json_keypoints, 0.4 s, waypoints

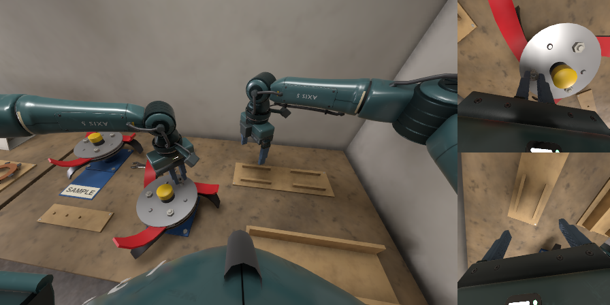R 511 -51 166, 0 1 -100, -87 -49 0, 98. L 406 174 134, 0 1 -100, -68 74 1, 16. Base. Camera 112 5 527, 73 4 -69, 6 -100 0
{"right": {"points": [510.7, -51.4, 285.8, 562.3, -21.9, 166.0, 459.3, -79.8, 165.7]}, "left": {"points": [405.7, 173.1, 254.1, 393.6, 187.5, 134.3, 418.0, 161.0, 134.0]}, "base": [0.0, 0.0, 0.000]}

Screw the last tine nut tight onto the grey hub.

{"right": {"points": [510.7, -51.4, 285.9, 562.2, -21.8, 166.0, 459.2, -79.7, 165.7]}, "left": {"points": [406.1, 173.4, 243.9, 396.3, 185.4, 124.0, 416.1, 164.0, 123.8]}}
